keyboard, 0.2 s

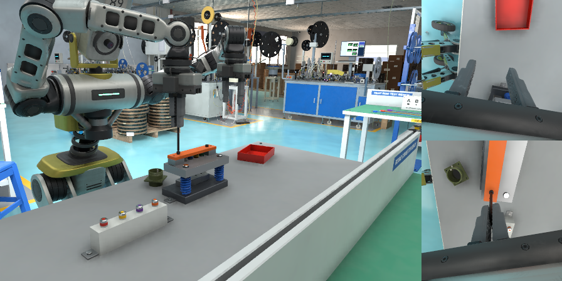R -80 146 785, 0 100 0, 94 0 -35, 5. L 78 121 1092, 0 100 0, 76 0 -65, 50. Base. Camera 1143, 1 24 97, 100 -2 0

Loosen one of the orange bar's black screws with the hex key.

R> f3 x5
